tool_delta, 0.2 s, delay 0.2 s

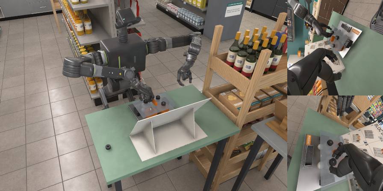R 2 885 1064, -1 100 0, 100 1 -9, 33, tips 15 23 124, 24 71 125, 7 71 125, -10 40 63, -22 40 57. L 266 820 1153, 26 88 -41, 91 -8 40, 45, tips 15 -17 124, 24 -76 125, 6 -77 125, -10 -40 66, -21 -39 59. Base. Camera 992, -1 63 78, 100 1 0

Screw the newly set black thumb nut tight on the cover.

R498501500500500433500t500500500i500499500m500500500r500500502l501500501 L500500500t500500500i500500500m500500500r500500499l500500500 B500500500
